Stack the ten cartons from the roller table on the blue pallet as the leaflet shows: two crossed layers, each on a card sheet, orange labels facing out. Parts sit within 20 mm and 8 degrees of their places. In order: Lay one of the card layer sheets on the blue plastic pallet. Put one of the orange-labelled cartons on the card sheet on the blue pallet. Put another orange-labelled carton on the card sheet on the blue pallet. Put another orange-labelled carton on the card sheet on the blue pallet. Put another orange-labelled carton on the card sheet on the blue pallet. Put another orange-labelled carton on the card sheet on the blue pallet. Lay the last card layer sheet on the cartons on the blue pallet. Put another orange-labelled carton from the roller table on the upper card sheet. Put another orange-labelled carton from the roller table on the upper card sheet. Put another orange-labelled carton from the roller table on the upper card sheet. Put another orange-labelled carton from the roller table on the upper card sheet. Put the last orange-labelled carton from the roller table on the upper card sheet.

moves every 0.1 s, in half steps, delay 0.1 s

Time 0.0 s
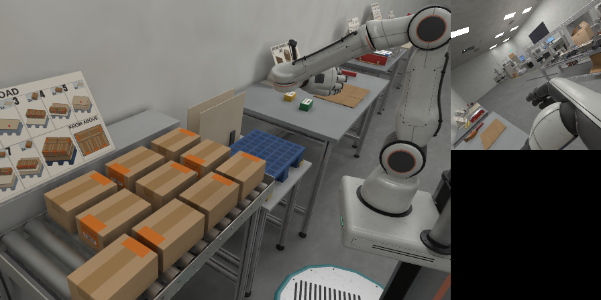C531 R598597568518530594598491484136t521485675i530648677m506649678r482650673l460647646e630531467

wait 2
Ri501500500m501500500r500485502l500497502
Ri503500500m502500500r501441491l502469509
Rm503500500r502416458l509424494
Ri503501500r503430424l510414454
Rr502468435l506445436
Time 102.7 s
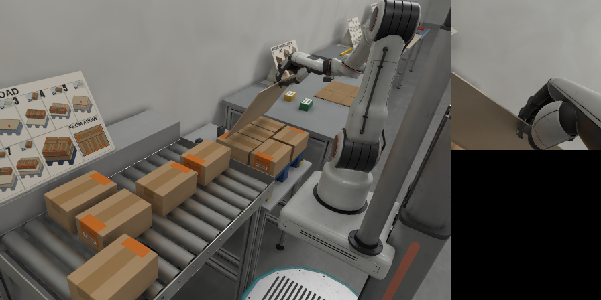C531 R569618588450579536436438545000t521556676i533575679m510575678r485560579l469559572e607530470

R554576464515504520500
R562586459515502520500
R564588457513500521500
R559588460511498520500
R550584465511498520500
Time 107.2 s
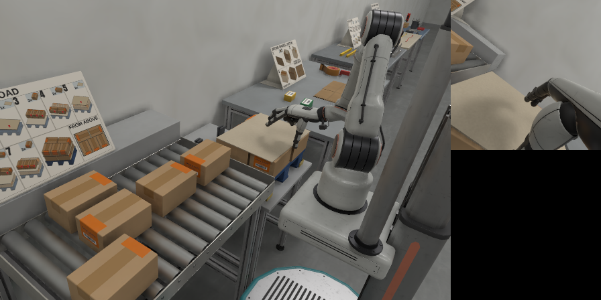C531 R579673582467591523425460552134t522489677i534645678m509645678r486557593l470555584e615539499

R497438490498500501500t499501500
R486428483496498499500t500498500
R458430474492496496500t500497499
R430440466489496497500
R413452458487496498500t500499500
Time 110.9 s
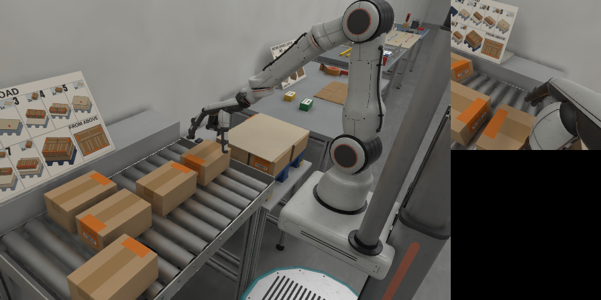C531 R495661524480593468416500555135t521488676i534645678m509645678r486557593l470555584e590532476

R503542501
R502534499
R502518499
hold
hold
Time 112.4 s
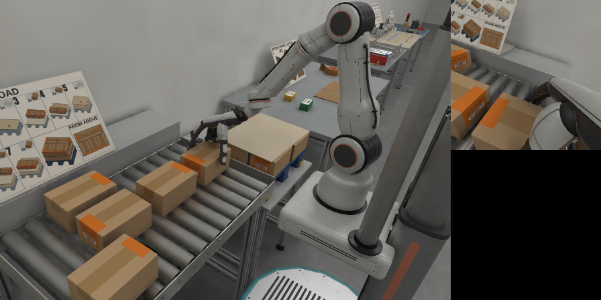C531 R495672524480593468416500555126t521488676i534636678m509636678r486557593l470555584e584535481

Ri500500499m501500500
Rt500508502i500498501m500497500r500500499l500500499
Rt500520504i500492501m500491500r500500496l501501497
Rt501532504i499486502m500485499r500500496l501501496
Rt501532503i499484501m500483499r500500496l501501496
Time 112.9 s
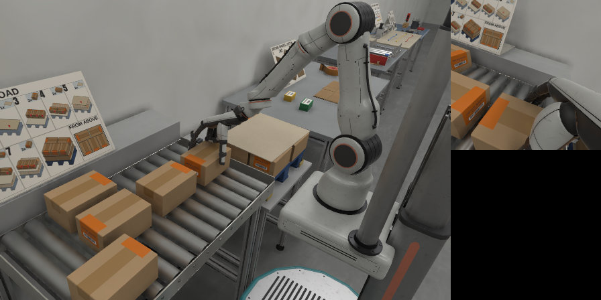C531 R495672524480593468416500555116t521496678i534634678m509633678r486557590l470556582e584535481

R502500499t501530502i499483501m500482499r500500496l501501496
R502498499r500501496
R502496499i499483501m500482499r500501496l500501497
R502488499r500501496l500501497
R502474499
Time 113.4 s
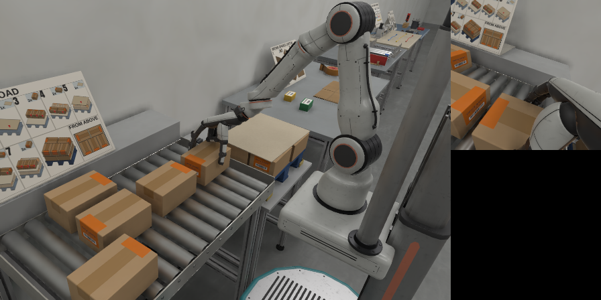C531 R496672524479593468416500555113t521498678i534632678m509632678r486558584l470558576e585535481

R500456500r500501496l500501497
R503436503
R510420512
R521418533r499502498l500501499
R531422557
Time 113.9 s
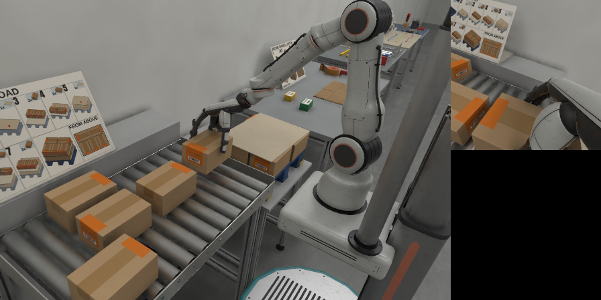C531 R497655527479593469416500555112t521498678i534632678m509632678r486559580l469559573e593531473

R540434573
R545448580499500498500
R546458584499502498500
R547466588
R550472589
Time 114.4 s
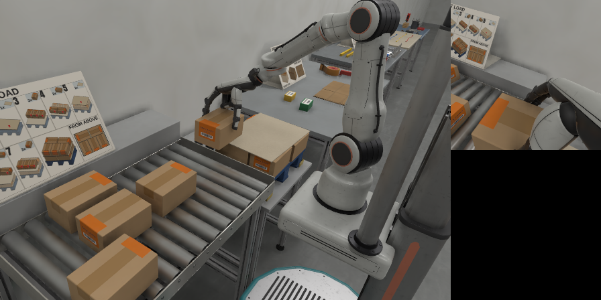C531 R509642549479592468417500556112t521498678i534632679m509632678r486560580l469560573e596532476

R550478589
R550486591
R548494592500502500500
R547506588
R546516586
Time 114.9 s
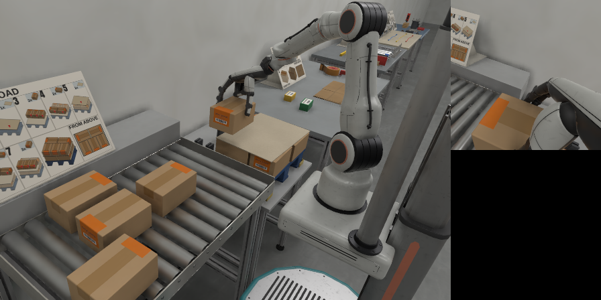C531 R521640573479592468417500556112t521498678i534632679m509632678r486560580l469560573e594536491

R543532576502502499500
R535542562
R520540538
R510530518
R503516503
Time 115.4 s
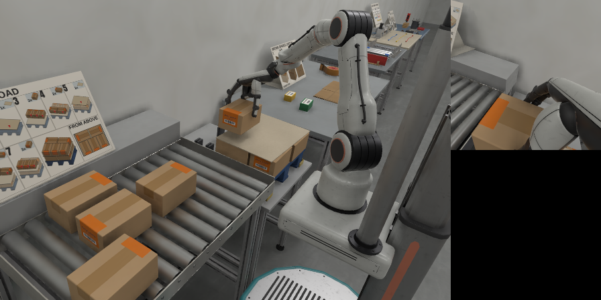C531 R529651588478592468417500556112t521498678i534632679m509632678r486560580l469560573e594543505

hold
hold
R501494497
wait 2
R501494496
hold
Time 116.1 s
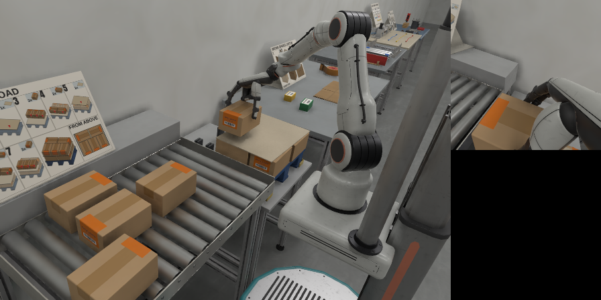C531 R529652588478592468418500557112t521498678i534632679m509632678r486560580l469560573e594543505

hold
hold
R503510497
R503528497501502502500
R501542497
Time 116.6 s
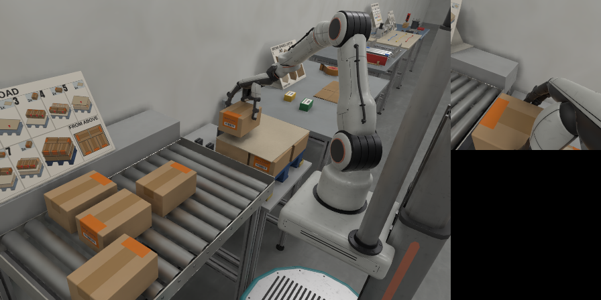C531 R529655588478592469418500557112t521498678i534632679m509632678r486560580l469560573e594543506

R500542500
R502534499
R501522497
R501508497
R501502497
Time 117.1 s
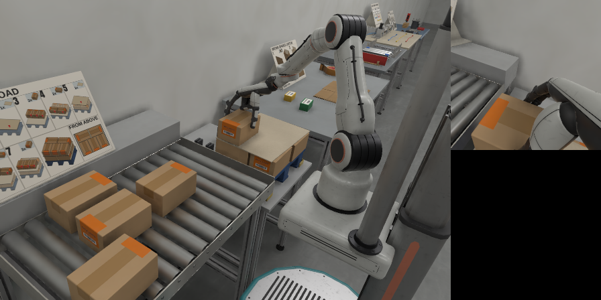C531 R529663588477592469418499557113t521498678i534632678m509632678r486560580l469560573e593546509

hold
R501502497500500500500
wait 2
Rt501520502i499488501m499487499
Rt500507501i500496500m500496500
R501500497t500499500i500501500m500501500
R501496496i500501500m500501500
R501480496t500499500i500502500m500501500
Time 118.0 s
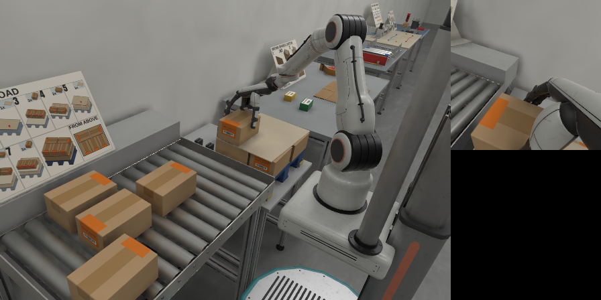C531 R529663588477592469418499557118t521495678i534634678m509634678r486560580l469560573e593546509

R501460496t500499500i500502500m500501500
R497434490t500495499i500507500m500507500r500499502l500499502
R491422478t500492498i500509500m500512500r501496504l500500504
R473428450502500499500r500498508l500498505
R459442423504500501500t500497500m500504500r500499506l501497508
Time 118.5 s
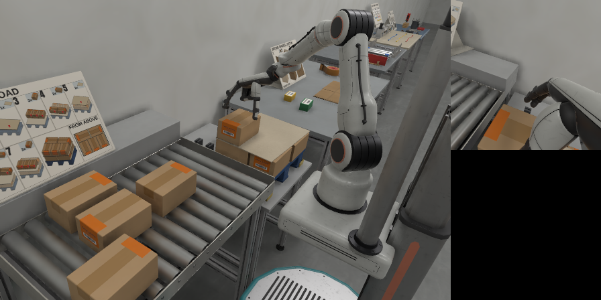C531 R526648583477593470418498558136t521488676i534644678m509646678r486557584l468559576e594539499

R450458409507502502500t500501500r500500505
R446468404511504503500m500499500r500500503l501499503
R445476400514504504500r500500503l501500502
R447482399516504505500r500500503l501500502
R447486399516504505500r500500503
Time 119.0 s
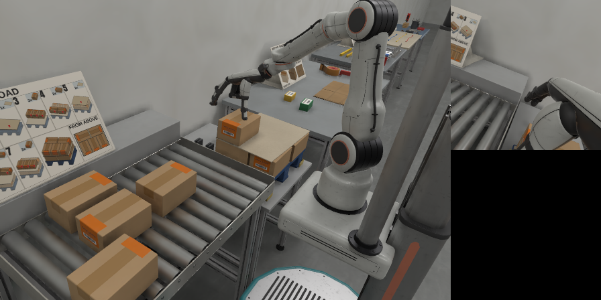C531 R511639558474595482421489560135t521489676i534644678m509645678r486557591l470556583e598531473

R447490401514504506500r500500503l500499501
R447494401511504507500
R449498405506502506500t500499500
R447500406497500505500
R445502408491498505500t500499500
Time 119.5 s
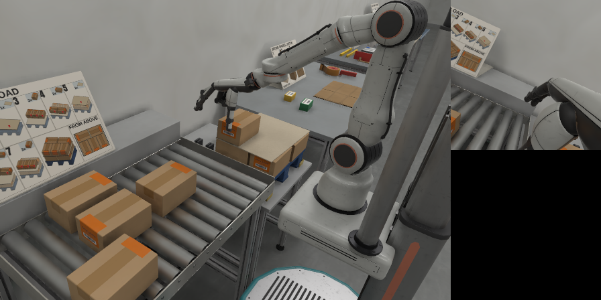C531 R497638532470595492424481562135t521489676i534644678m509645678r486557594l469555584e606530458

R446504410486496502500
R445506408482494502500
R444510411477492501500
R445514413475490500500
R445516413477490499500
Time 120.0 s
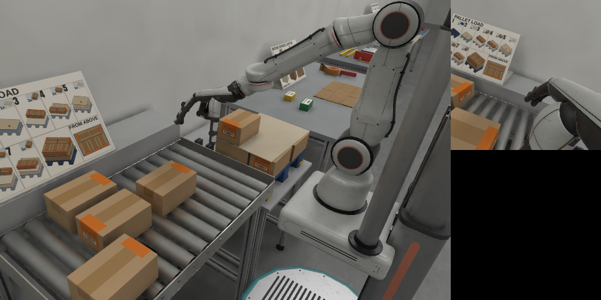C531 R481641506471592475421491560136t521488676i534644678m509645678r486557594l469555584e603530460

R445520413479492500500
R447528414483494499500
R449534418485496500500
R456540428490496501500
R468542447494498502500
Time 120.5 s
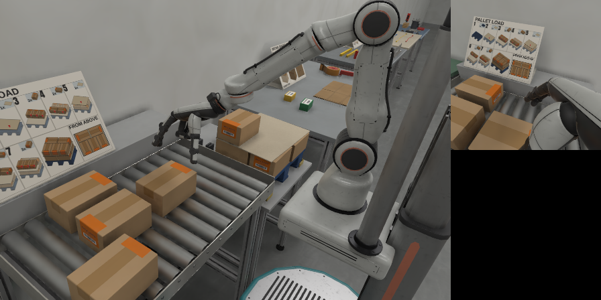C531 R467650483474588461417500556136t521488676i534644678m509645678r486557594l469555584e591531464

R481534468
R492520488
R497506499
R501500502
hold
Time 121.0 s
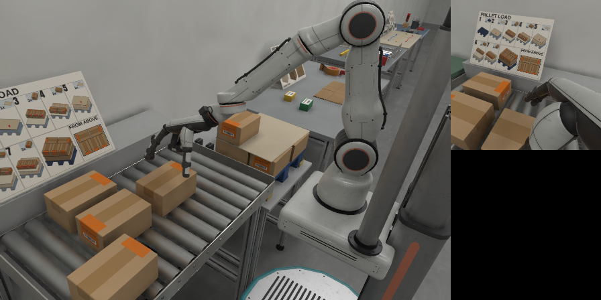C531 R465656478473588460417501556136t521488676i534644678m509645678r486557594l469555584e585532465

hold
hold
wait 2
R501498502
R501498502498500501500
hold
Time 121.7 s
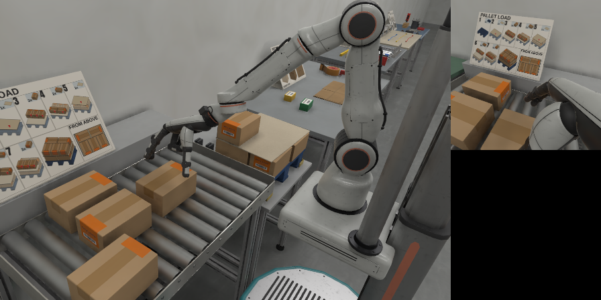C531 R464656478473588460417501556136t521488676i534644678m509645678r486557594l469555584e585532466

R503498501
hold
R503508503
R506526504501500502500
R506540506
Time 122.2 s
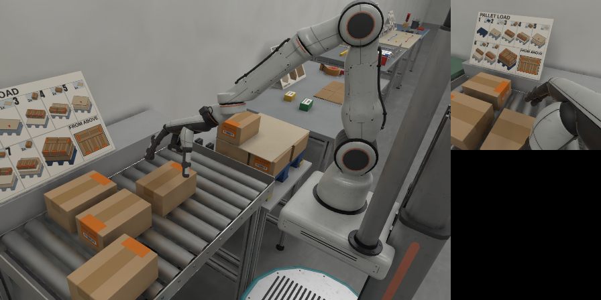C531 R465659479473587460417500556136t521488676i534644678m509645678r486557594l469555584e583532466

R504546505
R503546503503500501500
R503542503
R503528501
hold
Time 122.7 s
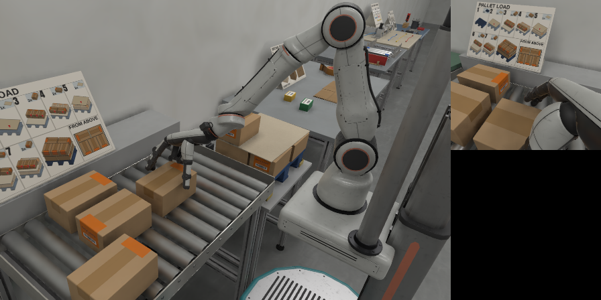C531 R465670480473588460417499556136t521488676i534644678m509645678r486557594l469555584e575535469

hold
hold
hold
R502504499t500505500i500495500m500495500
R502510499
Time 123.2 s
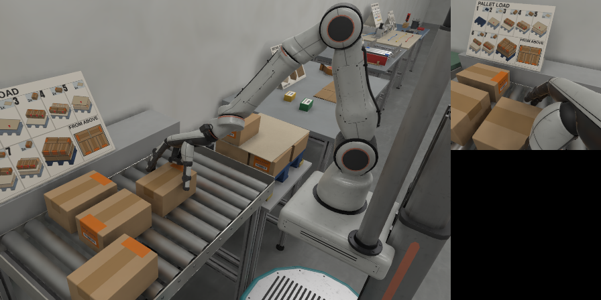C531 R465671480472588461417499556133t521489677i534643678m509644678r486557594l469555584e575536469

R503510501t500504500m500495500
R503506501t500504500i500496500m500495500
Rt500505500i500496500m500495500
R502500499t500505500i500496500m500495500
Rt500504500i500501500m500495500
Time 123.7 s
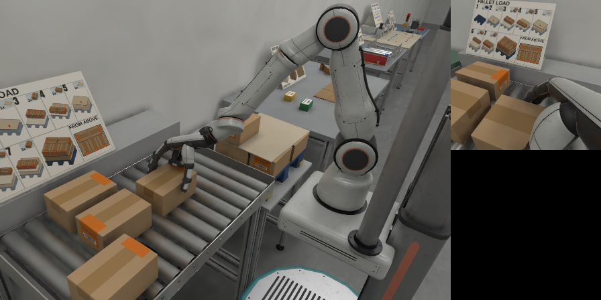C531 R465673480472588461417499556118t521497677i534637678m509637678r486557594l469555584e573536470

Rt500505501i500498500m500498500
Rt500518502i499491501m500492500r500501497l501501497
Rt501531501i499484502m500485500r500500496l501501496
Rt501534500i499483502m500483499r500500496
Rt501534499i499483501m499482499r500500496l501501496
Ri499483501r500500496
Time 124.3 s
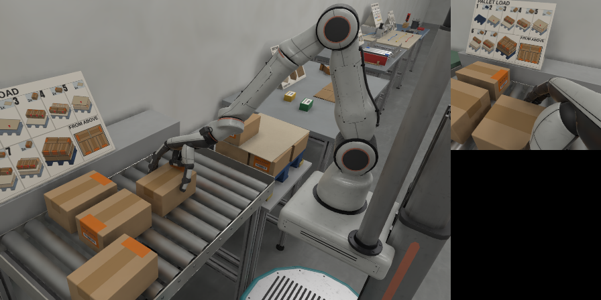C531 R465673479472588461417499556112t521501677i534635678m509634678r486557589l470556580e573536470

R501494502r500500496l501501497
R503488501m500483499r499501496l500501497
R503474501
R503456501r500501496l500501497
R504440505
